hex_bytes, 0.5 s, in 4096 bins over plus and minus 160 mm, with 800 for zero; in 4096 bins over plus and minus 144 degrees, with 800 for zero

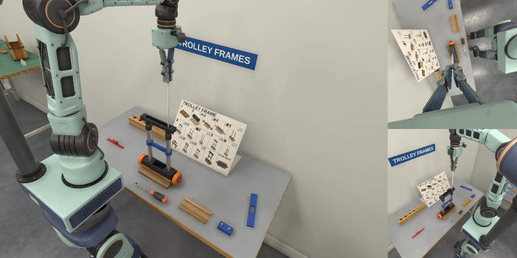R -79 391 858, 1 100 0, -55 0 -83, 6. Base. Camera 974, 3 60 80, 100 -6 0

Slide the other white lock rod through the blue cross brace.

7F3805D25800800800FFF800800800
